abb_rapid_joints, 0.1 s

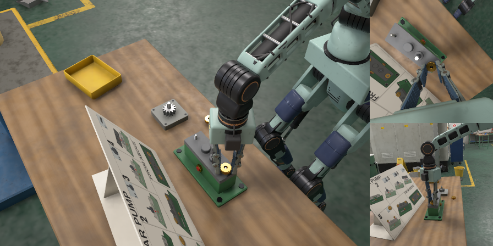R joints -27 47 -15 67 11 67 130, 613 204 104, 0 -1 -100, -89 45 0, 27. Torso joints 333. Camera 926 619 840, -29 -60 -75, -89 45 -1
MoveAbsJ [-27.5,47.0,-14.6,67.1,11.1,67.4,129.9], vmax, fine, tool0;
g_MoveTo 27.4;
Set_torso [332.6];

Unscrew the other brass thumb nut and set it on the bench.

MoveAbsJ [-24.2,46.3,-8.6,67.5,6.4,66.6,104.1], vmax, fine, tool0;
g_MoveTo 0.0;
